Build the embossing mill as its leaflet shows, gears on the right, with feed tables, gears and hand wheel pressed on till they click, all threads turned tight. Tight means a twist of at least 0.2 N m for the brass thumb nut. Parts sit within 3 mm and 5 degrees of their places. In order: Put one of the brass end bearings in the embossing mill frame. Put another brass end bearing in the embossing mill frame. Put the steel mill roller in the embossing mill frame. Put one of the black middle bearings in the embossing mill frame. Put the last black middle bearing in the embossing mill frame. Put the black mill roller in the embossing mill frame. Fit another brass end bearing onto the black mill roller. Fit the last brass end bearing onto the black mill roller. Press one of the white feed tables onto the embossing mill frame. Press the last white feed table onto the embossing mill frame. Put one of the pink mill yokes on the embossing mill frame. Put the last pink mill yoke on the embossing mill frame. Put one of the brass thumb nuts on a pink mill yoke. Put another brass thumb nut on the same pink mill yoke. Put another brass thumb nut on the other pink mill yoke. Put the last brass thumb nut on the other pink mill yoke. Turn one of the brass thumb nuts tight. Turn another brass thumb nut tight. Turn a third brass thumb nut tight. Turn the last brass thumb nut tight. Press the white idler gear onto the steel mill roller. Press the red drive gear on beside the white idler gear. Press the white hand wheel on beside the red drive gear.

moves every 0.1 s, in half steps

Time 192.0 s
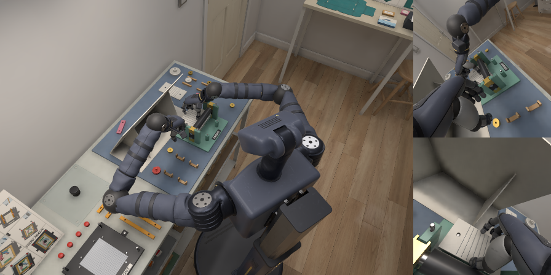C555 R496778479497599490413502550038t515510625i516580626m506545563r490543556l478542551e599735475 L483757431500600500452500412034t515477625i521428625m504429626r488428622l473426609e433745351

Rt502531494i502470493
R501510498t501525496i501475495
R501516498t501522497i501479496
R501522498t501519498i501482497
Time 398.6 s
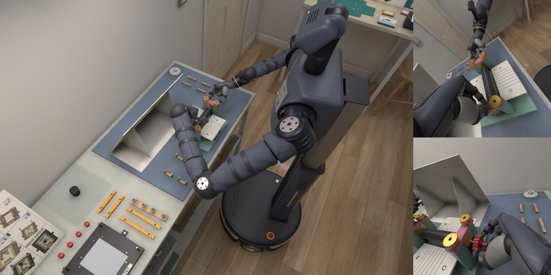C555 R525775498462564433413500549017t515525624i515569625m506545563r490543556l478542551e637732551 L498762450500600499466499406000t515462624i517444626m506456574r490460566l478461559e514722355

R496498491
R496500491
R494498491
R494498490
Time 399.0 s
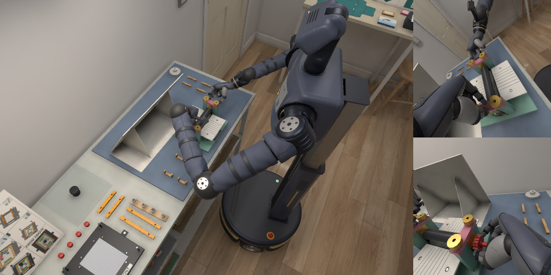C555 R524775496462564433413500549017t515526624i515569625m506545563r490543556l478542551e636734550 L498762450500600499466499406000t515462624i517444626m506456574r490460566l478461559e514722355

R494500490
R497500493
hold
hold
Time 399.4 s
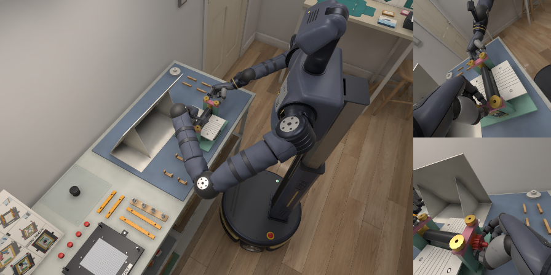C555 R524775495462564433413500549017t514526624i514569625m506545563r490543556l478542551e636736549 L498762450500600499466499406000t515462624i517444626m506456574r490460566l478461559e514722355

hold
L499508498
L499518498
L500522500
L501526497i499499500
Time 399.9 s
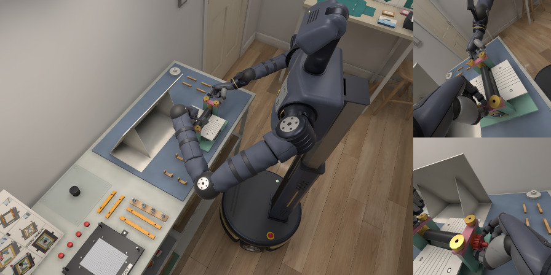C555 R524775495462564433413500549017t514526624i514570625m506545563r490543556l478542551e636736549 L498763451500600500466500406000t515463624i517446625m506456574r490460566l478461559e514722355

R495500493500502500500 L500534496
R492500490502504499500 L499538492i499496501
R490500487499506498500 L496540491
R489500483499506498500t508542480e499522481 Lt501496499i499493503
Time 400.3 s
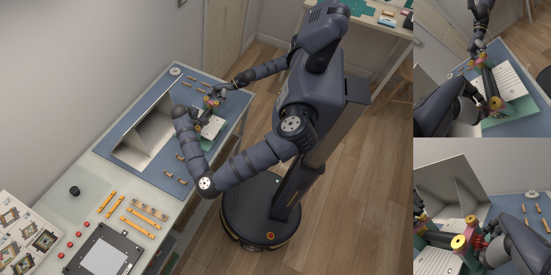C555 R524775494460564435414500552016t512526624i514570625m506545563r490543556l478542551e636738546 L499764452499600501467501406000t515466625i517449623m506456574r490460566l478461559e514723355

R487500479500506500500e500524478 Lt501495499
R485500478500506500500 Lt501490497i500499500m500500499r500500499l500500499
R484500476498506501500t510542480 Lt501485496i500503499m500500497r500500497l501500497
R483502474498504501500 Lt501487496i500501499
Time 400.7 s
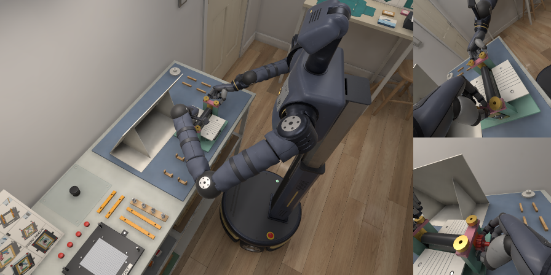C555 R523775493457565437417500556016t509528623i514571625m506545563r490543556l478542551e637742542 L499764452499600501467500406000t515466625i517449623m506456573r490460565l479461558e514723356

L497538488t501486496i500503499m500500497r500500497l501499497
R484502481 Lt502485496i501504499m500500497r500500497l501499497
R486502486498496501500 Lt502484495i501504499m500500497r500500497
R490502491498492501500 Lt503484494i501504498m500500497r500500497l500500498
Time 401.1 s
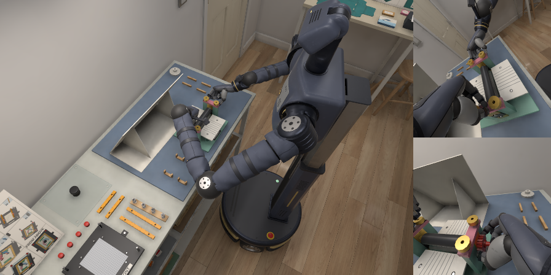C555 R523775493457565437418500557015t507528623i514571625m506545563r490543556l478542551e637742542 L499764451499600500467500406000t514464625i518452622m506456569r490460561l479460555e514723355

R492502497498490501500 Lt502486495i500503499m500500497r500500497l500500498
R494502502498490501500 Lt502488496i500501500m500500497l500500498
R498502505500490500500 Lt502485495i500504499m500500497r500499498l500499498
R499500507500492500500t509541480 Lt503483494i501505498m500500497
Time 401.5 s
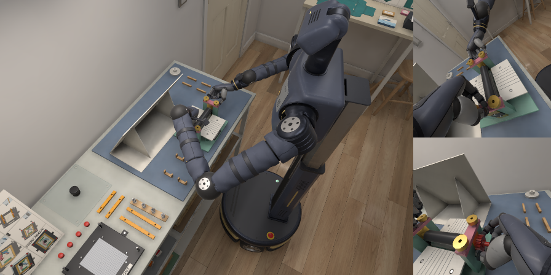C555 R524775494461564434414500551016t511527623i514571625m506545563r490543556l478542551e636738547 L499764451499600500467500406000t514463624i518452622m506456565r491460558l479460552e514723355

R499500507 L498536494m500499498
R498500505499498498500 Lt503484495r499499499l500499499
Lm500499499
Lt503483494i501506497r499499499
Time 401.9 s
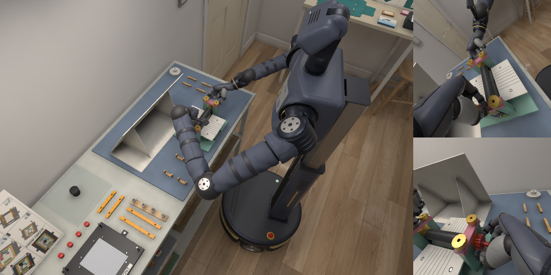C555 R524775494462564433413500550016t511527623i514571625m506545563r490543556l478542551e635736549 L499764451499600500467500406000t514462624i518452622m506455563r490459557l478458551e514723355

L494502502500500500500 B500500500
Rt506541480
Li501506498r500498499
hold
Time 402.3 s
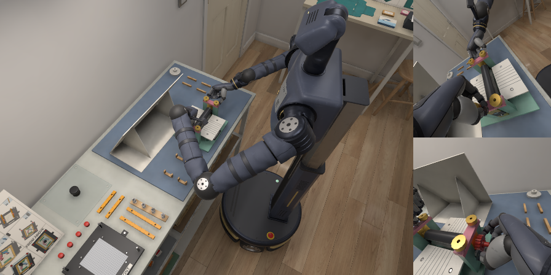C555 R523775494462564433413501550016t511527623i514571625m506545563r490543556l478542551e635736549 L498764451499600500467500406000t514461624i517451622m507455563r490458556l478458551e514723355

hold
L503504501
L499500503
Rt505542480 Lt503486494
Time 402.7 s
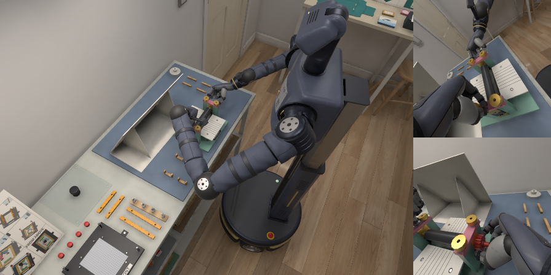C555 R524775494462564433413501550016t511527623i514571625m506545563r490543556l478542551e635736549 L498764451499600500467500406000t514460624i518451623m507455563r490457556l478458551e514723355

Li501506497
hold
R500500504 Lt502487494i501505497
Lt502487495
Lt502488495i501504498
hold
Rt505540482i508457480 Li501504498
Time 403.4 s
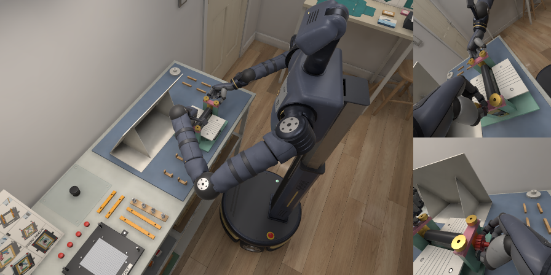C555 R523775494462564433413501550016t510527623i514571625m506545563r490543556l478542551e635736549 L498764451499600500467500406000t514461623i518451622m507455563r490457556l478458551e514723356

Rt502521494i504478494 Lt502492496i501501499m500501501r500501501l500500501
Rt500499500i500501500 Lt501503499i499490502m500499503r500500503l501502503
Rt500499500i499502500 Lt500515501i498480504m500501506r500503507l501502504
Rt500499499i499504500 Lt500518502i497479504m500502509r500502506l501502507
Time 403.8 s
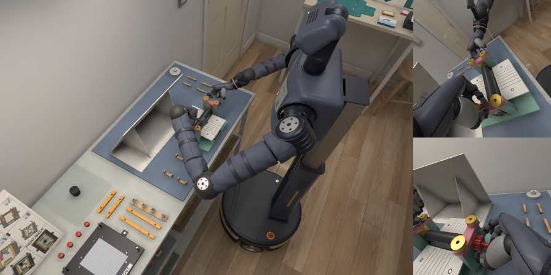C555 R523775495462564433413500550020t510523624i514572625m506545563r490543556l478542551e635736549 L498764451499600501467500406007t514469623i517437625m507455567r490459561l479460554e514723356

Rt500498499i500504500 Li497483502m500501508
Rt501490500i500509500m500499503r500499502l500499502 Lt501506500i499495500m500500505r500500502
Rt503489500i500506500m500498507r500499504 L499500498t501501500r500500502l500500502
Rt504493501i500502500m500498507r500497505l501498506 L499500498t500499500i500502500r500500502
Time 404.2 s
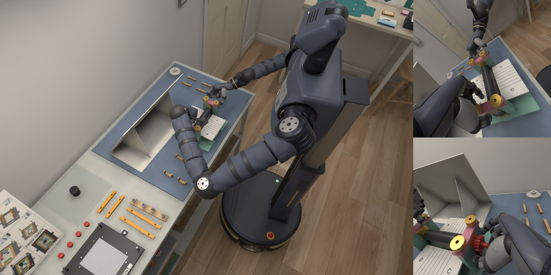C555 R523775495462564433413500549032t512514624i514580625m506543568r490542559l478541553e635735549 L498764451499600500467500406021t515478624i515428626m507456574r490459564l479461559e514723356

Rt503499500m500500507r500499506l501499503 Li500502500r500500502
Rm500500505 Lt500499500
Rt501501500r500500504l501499503 Li500501500
Lt500499500
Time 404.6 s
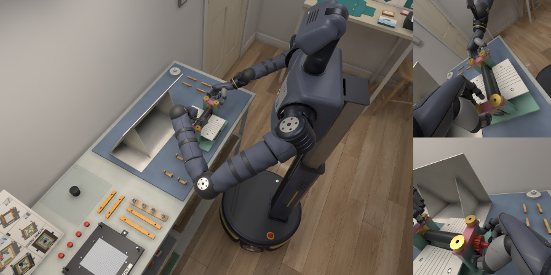C555 R523775495462564433413500549032t514514624i515579625m506543574r490540565l479539557e635735549 L498764451499600500467500406020t515477624i516429626m507456574r490459566l479461560e514723356

R505498507 L501500497499500498500i499501500
R511496517l500500502 L505498496
R517486526l500500501 L507476495i500501500
R519468531 L506440498498502501500
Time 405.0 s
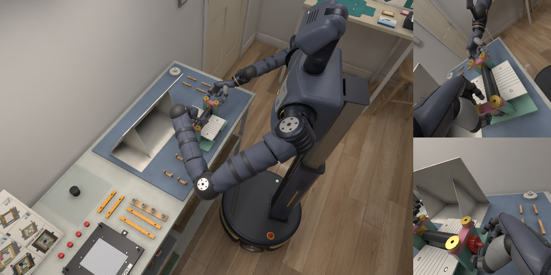C555 R525774498462564433413500549032t514514624i515579625m506543574r490540566l479539559e637731552 L498762450500600500467500406019t515476624i515430626m507456574r490459566l479461560e514722355

R515460526 L500428500
R507464512 L499442503500500500500
R502478504 L500468500
L499486498
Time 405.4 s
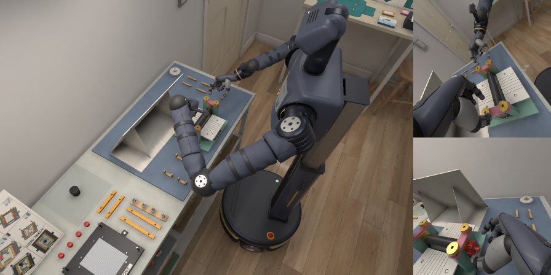C555 R527767502462564433413500549032t514514624i515579625m506543574r490540566l479539559e638724556 L498750450500600500466500406018t515477624i515430626m507456574r490459566l479461560e511718355

hold
R500500500
hold
B500500497
B500500489
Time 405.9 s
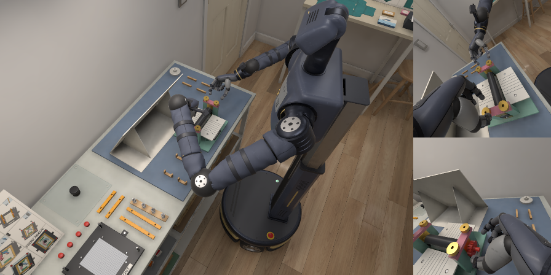C555 R528766502462564433413500550032t514514624i515579625m506543574r490540566l479539559e639724556 L498750450500600500466500406018t515477624i515430626m507456574r490459566l479461560e511717356

B500500477
L502500504 B500500464
B500500453
R502500504 B500500445
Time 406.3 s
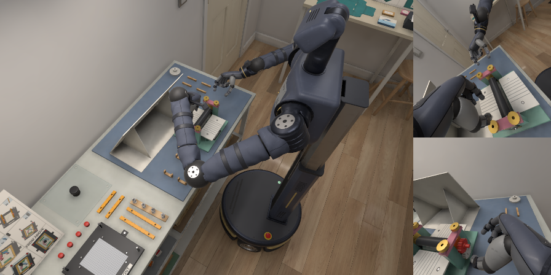C555 R533766508457565437417500556032t514514624i515579625m506543574r490540566l479539559e650724553 L500750459500600500459500409018t515477624i515430626m507456574r490459566l479461560e504718366

B500500437
B500500430
R502500499 B500500425
L501500502 B500500422
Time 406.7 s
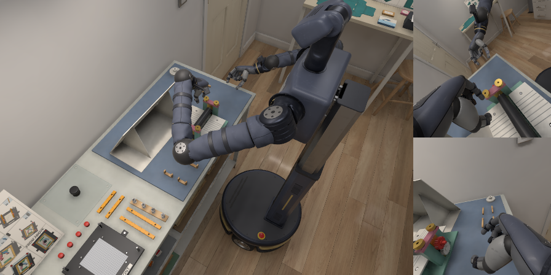C555 R552766524445564447432501573032t514514624i515579625m506543574r490540566l479539559e674724543 L509750484500600500440500420018t515477624i515430626m507456574r490459566l479461560e493718389

B500500421
B500500421
B500500423
B500500427
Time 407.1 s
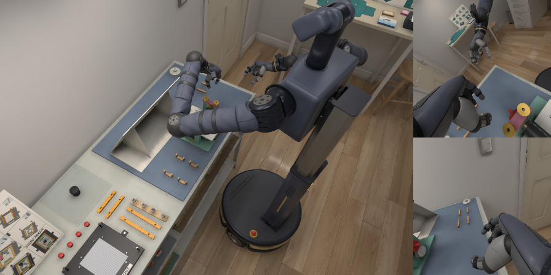C555 R575766536434564462450501587032t514514624i515579625m506543574r490540566l479539559e699724526 L524750507500600500423500436018t515477624i515430626m507456574r490459566l479461560e487718418

B500500433
B500500440
B500500448
L499500497 B500500458
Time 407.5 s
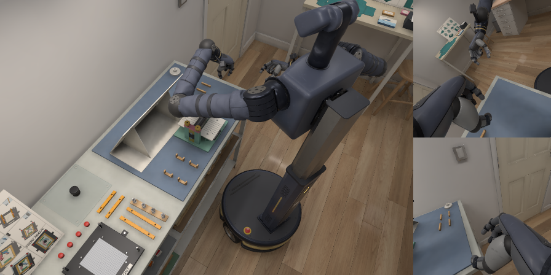C555 R595766541428564474467500594032t514514624i515579625m506543574r490540566l479539559e714724509 L539750521500600500413499451018t515477624i515430626m507456574r490459566l479461560e486718442

B500500469
L496500498 B500500481
R496498498 L496500498 B500500492
hold
